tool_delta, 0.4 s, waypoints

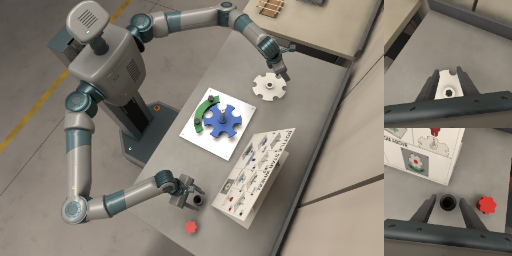R -105 1152 141, 42 89 -17, -38 0 -92, 66. L 356 1082 751, 49 87 4, 9 -1 -100, 49. Base. Camera 1204, -11 91 40, 99 12 0

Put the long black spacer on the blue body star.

R497500505500500500460 L500500500 B500500500
